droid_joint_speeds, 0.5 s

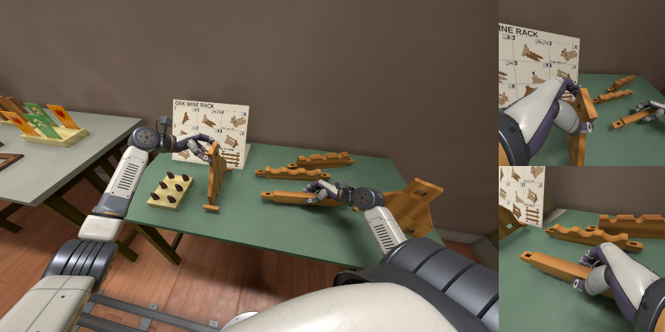R joints -25 29 33 112 67 -58 16, 416 -413 839, 26 59 -77, 91 -41 0, 23, tips 17 28 124, 21 66 126, 4 65 125, -13 63 122, -27 61 109. L joints 55 6 -35 68 76 -69 19, 627 -90 1020, -40 -66 -63, -85 52 0, 63, tips 13 -9 124, 24 -87 125, 6 -87 125, -10 -40 58, -21 -40 53. Torso joints 704. Base. Head -23 44. Camera 127 -32 1420, 66 -28 -70, -38 -92 0

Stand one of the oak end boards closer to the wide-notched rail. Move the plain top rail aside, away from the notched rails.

[-0.55, -0.33, 0.41, 0.34, 0.34, -0.05, -0.33, 0.91, -0.002, -0.001, 0.001, 0.001, -0.002, -0.001, 0.000, 0.000, 0.000, 0.000, 0.000, 0.000, 0.000, 0.000, 0.000, -0.06, 0.01, -0.34, 0.68, -0.54, 0.20, 1.04, 0.50, 0.002, 0.000, 0.000, 0.000, 0.000, 0.000, 0.000, 0.000, 0.000, 0.000, -0.002, -0.002, -0.001, -0.002, -0.003, 0.001, 0.000, 0.000, 0.000, 0.00, 0.00]
